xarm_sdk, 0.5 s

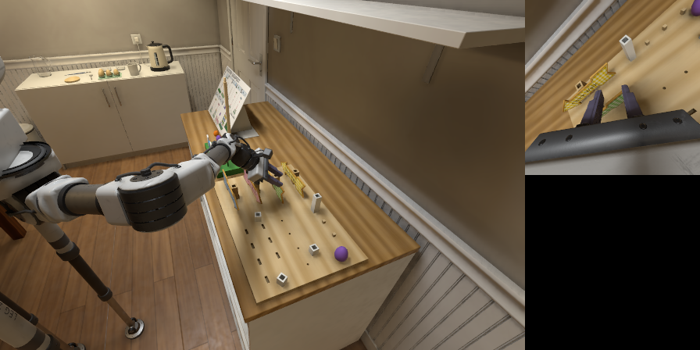R 863 29 947, 73 -14 -67, -40 -88 -25, 33. Base. Camera 561 -578 1498, 29 73 -62, 93 -37 1
arm.set_servo_cartesian([863.3, 28.5, 946.8, -159.7, -44.2, -38.7])
arm.set_gripper_position(255)
base.move(0.0, 0.0, 0.0)

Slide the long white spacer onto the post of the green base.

arm.set_servo_cartesian([923.4, -44.2, 935.4, -174.8, -49.2, -8.8])
arm.set_gripper_position(254)
